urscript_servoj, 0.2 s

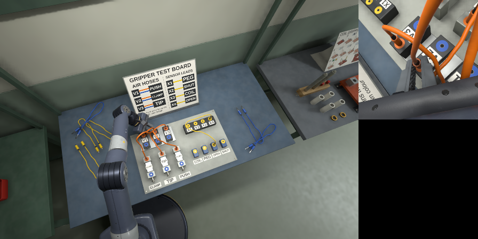R joints 13 57 50 -38 88 114, 576 -256 98, -32 -56 -76, -87 50 0, 13. Torso joints 438. Base. Camera 210 -249 1086, 35 -16 -92, -34 -94 3
servoj([0.2197, 0.9964, 0.8717, -0.6652, 1.5314, 1.9853])
rq_move(226)
set_torso([0.438])
set_base([0.000, 0.000, 0.0000])

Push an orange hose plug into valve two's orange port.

servoj([0.2215, 1.0099, 0.8769, -0.6667, 1.5205, 1.9929])
rq_move(255)
set_base([0.000, 0.000, -0.0001])
